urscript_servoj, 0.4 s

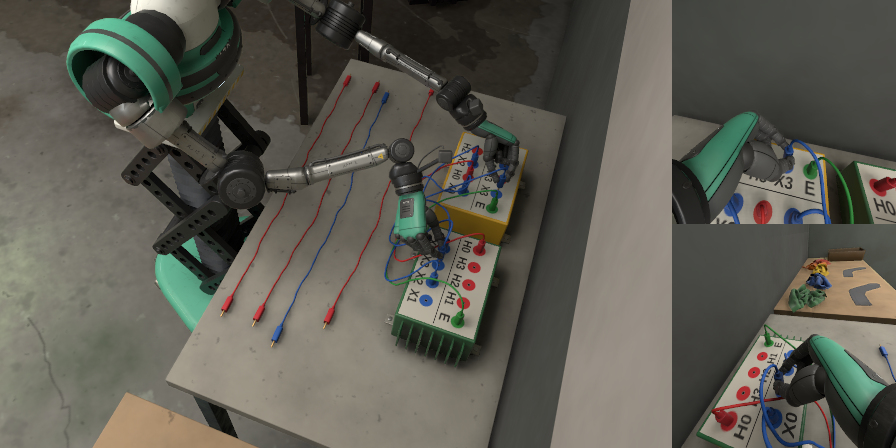R joints 42 -1 -35 66 -31 -91 133, 643 -145 158, 65 -3 -76, -4 -100 1, 2, tips 15 34 124, 16 57 125, 7 45 63, -10 43 56, -22 42 51. L joints 54 17 -46 55 31 -38 71, 724 102 155, 30 -58 -76, -89 -46 0, 2, tips 15 -35 124, 16 -59 125, 7 -45 64, -10 -42 57, -21 -42 52. Torso joints 352. Base. Camera 667 -858 1209, -19 54 -82, 94 35 1
servoj([0.7309, -0.0150, -0.6072, 1.1441, -0.5498, -1.5889, 2.3202]) # right
rq_move(249) # right
set_thumb([0.015, 0.034, 0.124]) # right
set_index([0.016, 0.057, 0.125]) # right
set_middle([0.007, 0.045, 0.063]) # right
set_ring([-0.010, 0.043, 0.056]) # right
set_little([-0.022, 0.042, 0.051]) # right
servoj([0.9379, 0.2934, -0.7981, 0.9525, 0.5385, -0.6685, 1.2343]) # left
rq_move(249) # left
set_thumb([0.015, -0.035, 0.124]) # left
set_index([0.016, -0.059, 0.125]) # left
set_middle([0.007, -0.045, 0.064]) # left
set_ring([-0.010, -0.042, 0.057]) # left
set_little([-0.021, -0.042, 0.052]) # left
set_torso([0.352])
set_base([0.000, 0.000, 0.0000])

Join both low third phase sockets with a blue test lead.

servoj([0.7231, -0.0175, -0.6097, 1.1299, -0.5548, -1.5755, 2.3337]) # right
rq_move(255) # right
set_thumb([0.016, 0.047, 0.119]) # right
set_index([0.018, 0.044, 0.121]) # right
set_ring([-0.010, 0.042, 0.056]) # right
servoj([0.9352, 0.2819, -0.7995, 0.9303, 0.5334, -0.6511, 1.2320]) # left
rq_move(254) # left
set_thumb([0.016, -0.041, 0.122]) # left
set_index([0.016, -0.053, 0.123]) # left
